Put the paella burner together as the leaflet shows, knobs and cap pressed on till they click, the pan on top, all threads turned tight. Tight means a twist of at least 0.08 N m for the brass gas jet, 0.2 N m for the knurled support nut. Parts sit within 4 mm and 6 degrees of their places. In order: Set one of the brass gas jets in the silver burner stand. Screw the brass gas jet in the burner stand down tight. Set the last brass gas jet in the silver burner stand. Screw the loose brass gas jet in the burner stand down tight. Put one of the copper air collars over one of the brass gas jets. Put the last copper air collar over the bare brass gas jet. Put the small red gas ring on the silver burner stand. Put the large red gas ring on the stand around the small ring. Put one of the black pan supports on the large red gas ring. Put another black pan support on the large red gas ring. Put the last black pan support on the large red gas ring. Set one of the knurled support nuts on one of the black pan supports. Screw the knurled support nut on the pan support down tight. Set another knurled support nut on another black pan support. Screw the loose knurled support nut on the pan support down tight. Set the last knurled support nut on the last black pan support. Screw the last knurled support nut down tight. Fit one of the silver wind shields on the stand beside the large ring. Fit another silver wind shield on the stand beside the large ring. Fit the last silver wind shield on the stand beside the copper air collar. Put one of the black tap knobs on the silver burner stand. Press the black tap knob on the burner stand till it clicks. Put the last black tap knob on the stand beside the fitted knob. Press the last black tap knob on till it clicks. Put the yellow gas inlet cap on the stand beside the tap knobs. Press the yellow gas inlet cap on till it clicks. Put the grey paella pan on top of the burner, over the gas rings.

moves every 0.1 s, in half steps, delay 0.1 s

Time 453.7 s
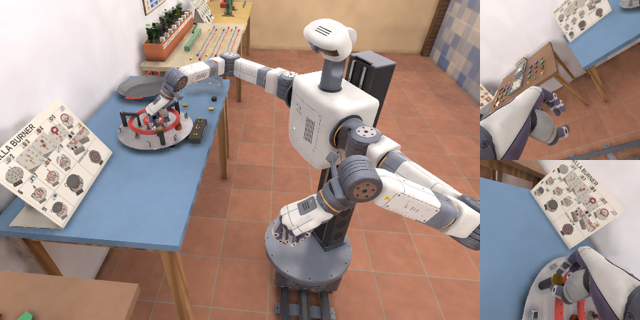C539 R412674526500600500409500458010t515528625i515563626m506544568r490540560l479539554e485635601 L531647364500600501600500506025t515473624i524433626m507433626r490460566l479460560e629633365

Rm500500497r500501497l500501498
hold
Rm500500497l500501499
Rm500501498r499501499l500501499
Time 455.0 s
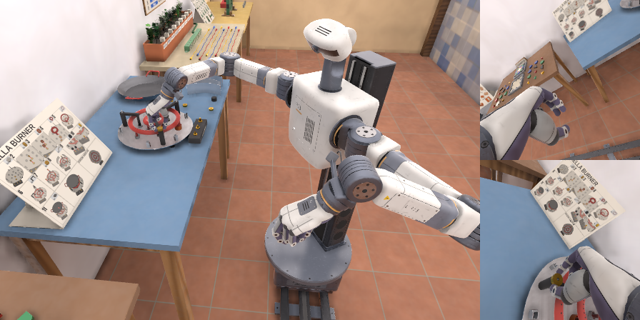C539 R412674526500600500409500458016t514525625i516567626m506545565r490541559l478541553e485635601 L531647365500600501600500506025t515473624i524433626m507433626r490460566l479460560e629633365

Rt488502500i512498500l501500502
Rt486506500i514494500m500500502r500500502
Rt490508500i509492500
Rt498509500i502492499m500500502l500500501
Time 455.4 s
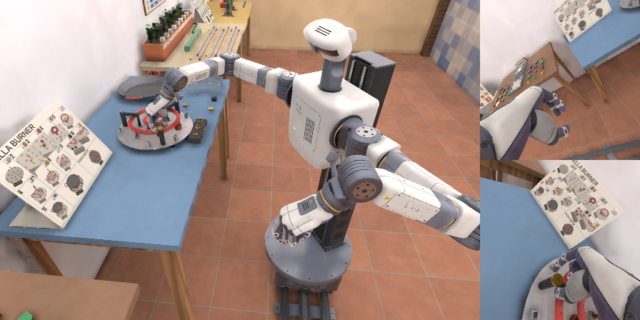C539 R412674526500600500409500458010t500529625i530562626m506545568r490541561l479541555e485635601 L531647365500600501600500506025t515473624i524433626m507433626r490460566l479460560e629633365

Rt505510499i496490498r500499501
Rt508511499i494490497
Rt509506500i495493498
Rr500500501
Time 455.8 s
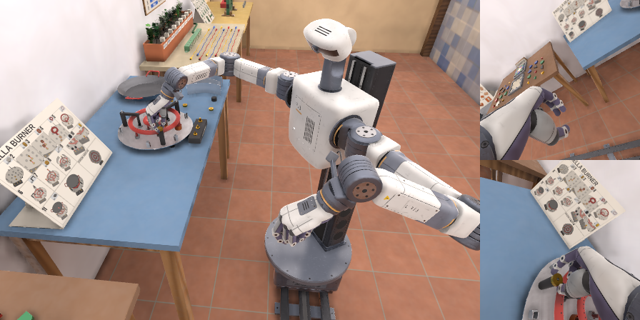C539 R412674526500600500409500458002t502534625i528557625m506545569r490540562l478541555e485635601 L531647365500600501600500506025t515473624i524433626m507433626r490460566l479460560e629633365

Rt509506499i495494498l500499501
Rt510506498i495494497m500500501
Rt511506498i494494497
Rt512507498i494494497
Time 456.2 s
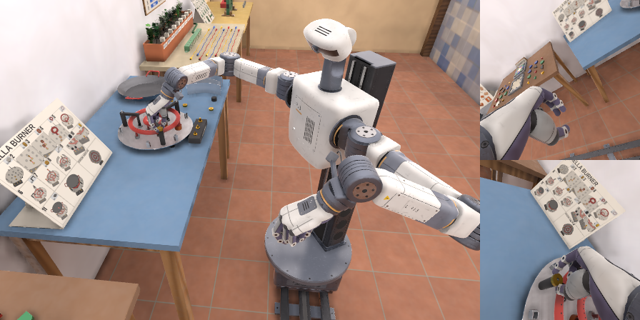C539 R412674526500600500409500458007t506530625i523560626m506545570r490540563l478540556e485635601 L531647364500600501600500506025t515473624i524433626m507433626r490460566l479460560e629633365

Rt512508498i494493497
Ri495492497
Rt509510497
Rt503499500i497501500
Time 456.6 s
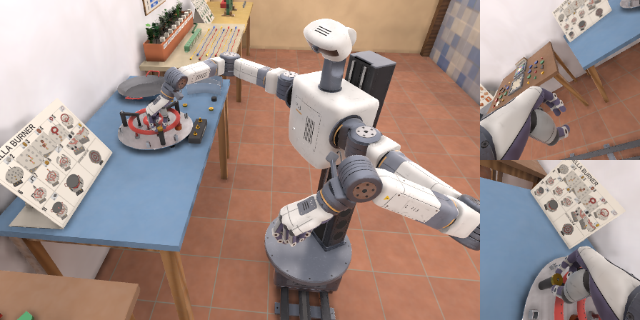C539 R412674526500600500409500458011t513528625i517563626m506545570r490540563l478540556e485635601 L531647365500600501600500506025t515473624i524433626m507433626r490460566l479460560e629633365

Rt502496500i499504500
Rt500496500i499505500
Rt496498500i504503500
Rt490501500i510499500
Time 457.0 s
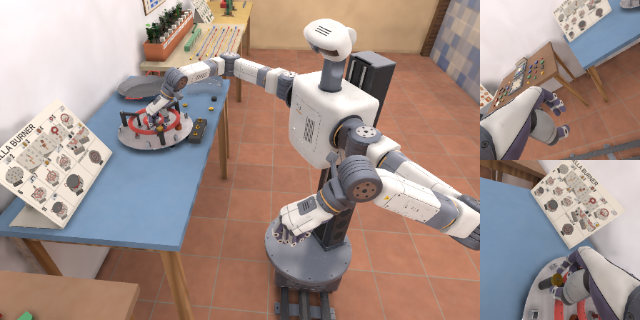C539 R412674526500600500409500458017t514524625i516567626m506545570r490540563l478540556e485635601 L531647365500600501600500506025t515473624i524433626m507433626r490460566l479460560e629633365

Rt486505500i514495500
Rt487507500i512493500
Rt495508499i505493499
Rt503510499i498491498
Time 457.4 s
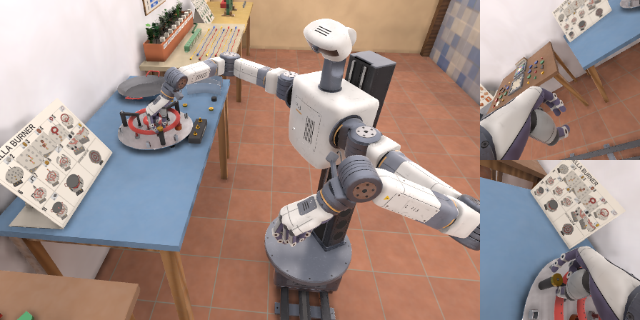C539 R412674526500600500409500458005t500532625i531559625m506545570r490540563l478540556e485635601 L531647365500600501600500506025t515473624i524433626m507433626r490460566l479460560e629633365

Rt508511499i494489498
Rt509507500
Ri495494499
Rt509506499i495494497
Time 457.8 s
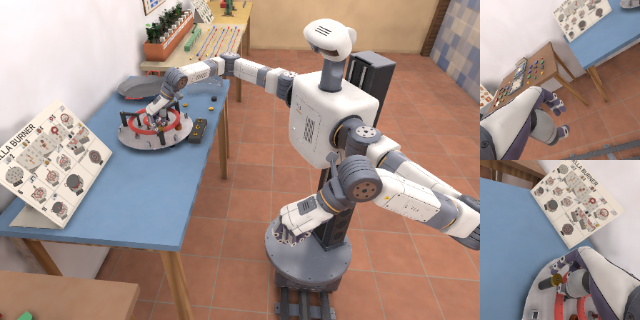C539 R412674526500600500409500458003t502533625i527557626m506545570r490540563l478540556e485635601 L531647365500600501600500506025t515473624i524433626m507433626r490460566l479460560e629633365

Rt509506499i494494497
Rt510506498i494494497
Rt511507498i494494497
Rt512508498i495493497
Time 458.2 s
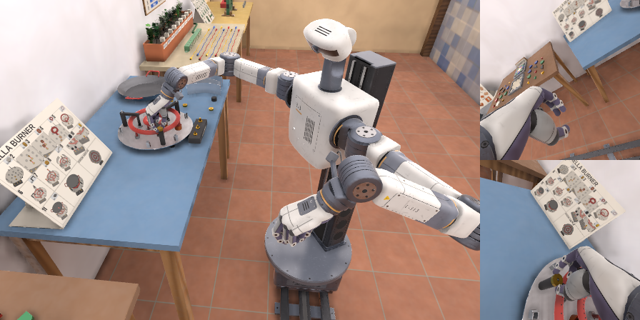C539 R412674526500600500409500458008t507530625i521561626m506545570r490540563l478540556e485635601 L531647364500600501600500506025t515473624i524433626m507433626r490460566l479460560e629633365

Rt511509498i495492497
Rt510510497
Rt505500500i496501500
Rt503497500i498503500
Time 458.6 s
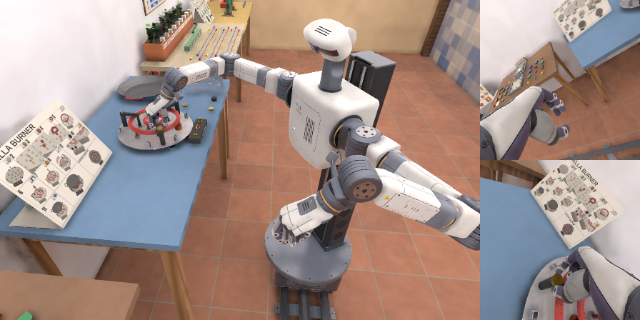C539 R412674526500600500409500458012t514527625i516564626m506545570r490540563l478540556e485635601 L531647364500600501600500506025t515473624i524433626m507433626r490460566l479460560e629633365

Rt502496500i499505500
Rt498497500i502504500
Rt492499500i507501500
Rt487504500i513497500
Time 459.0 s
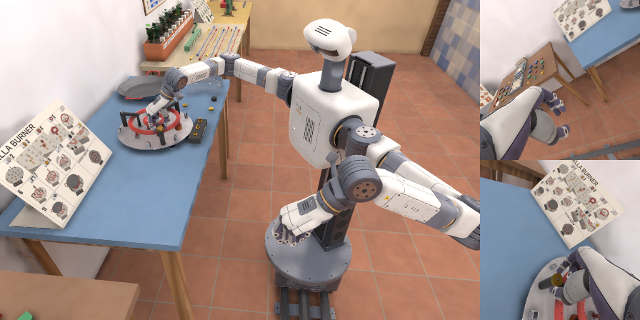C539 R412674526500600500409500458017t512524625i518567626m506545570r490540563l478540556e485635601 L531647365500600501600500506025t515473624i524433626m507433626r490460566l479460560e629633365

Rt486507500i513493500
Rt492508499i508492499
Rt500509499i501491499
Rt506510499i495490498
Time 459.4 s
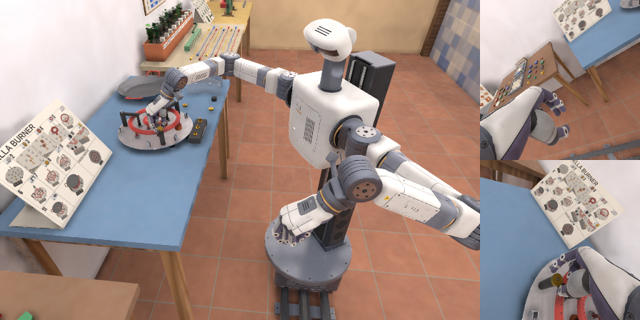C539 R412674526500600500409500458003t500534625i530557625m506545570r490540563l478540556e485635601 L531647365500600501600500506025t515473624i524433626m507433626r490460566l479460560e629633365

Rt508510499i494490498
Rt509506500i495494498
hold
Rt509505499i495494497
Rt511505498i495494497
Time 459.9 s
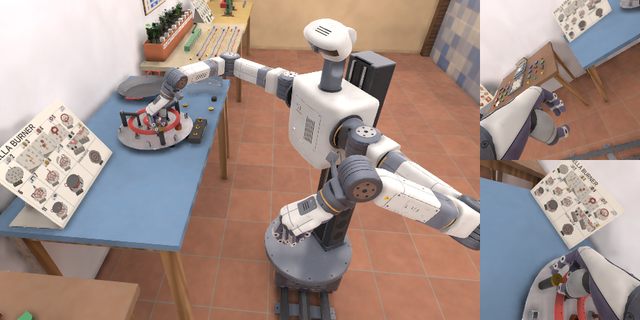C539 R412674526500600500409500458003t502533625i526558626m506545570r490540563l478540556e485635601 L531647365500600501600500506025t515473624i524433626m507433626r490460566l479460560e629633365

Rt512505498i494495497
Rt513506498i494494497
Ri494493497
Rt512508498i495492497
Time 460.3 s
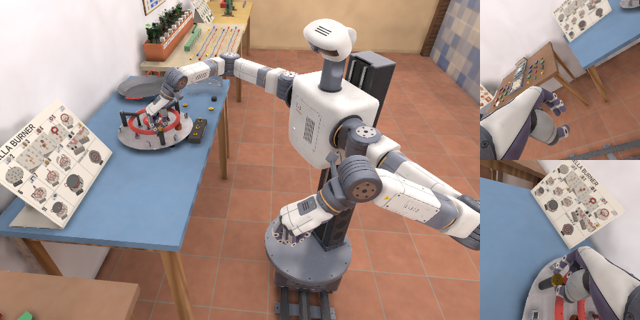C539 R412674526500600500409500458008t507530624i521561626m506545570r490540563l478540556e485635601 L531647364500600501600500506025t515473624i524433626m507433626r490460566l479460560e629633365

Rt511509498i497492498
Rt507507498i498494498
Rt506501500i499500500
Rt505495500i499505500
